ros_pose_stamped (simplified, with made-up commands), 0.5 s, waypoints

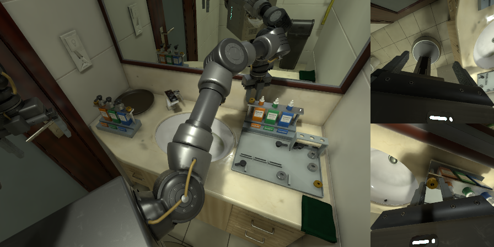R 310 -804 160, 0 -1 -100, -44 -90 0, 34. L 386 -23 343, 0 0 -100, 0 -100 0, 110. Base. Camera -101 -212 690, 62 -33 -71, -54 -84 -9
right_pose: {position: {x: 0.3105, y: -0.8038, z: 0.1596}, orientation: {x: 0.975, y: -0.224, z: 0.002, w: 0.003}}
right_gripper: {position: 0.0342}
left_pose: {position: {x: 0.3865, y: -0.0227, z: 0.3428}, orientation: {x: -1.000, y: 0.000, z: 0.000, w: 0.001}}
left_gripper: {position: 0.1100}
base: {forward: 0.0000, left: 0.0000, turn_left: 0.000}

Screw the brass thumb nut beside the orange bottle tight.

right_pose: {position: {x: 0.3105, y: -0.8042, z: 0.1590}, orientation: {x: 0.825, y: -0.565, z: 0.000, w: 0.003}}
right_gripper: {position: 0.0212}
left_pose: {position: {x: 0.3865, y: -0.0226, z: 0.3428}, orientation: {x: -1.000, y: 0.000, z: 0.000, w: 0.000}}
